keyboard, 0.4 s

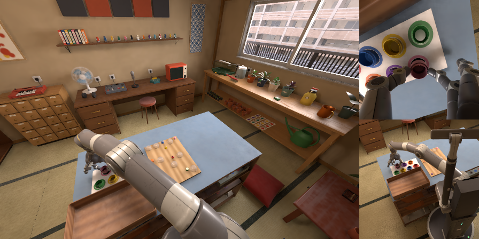R -508 779 484, -3 100 0, -100 -3 1, 41, tips 0 -33 176, 30 99 175, 0 31 178, -30 106 171. Base. Camera 853, 0 61 79, 100 0 0

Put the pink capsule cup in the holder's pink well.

> d1 f18 w1 x15
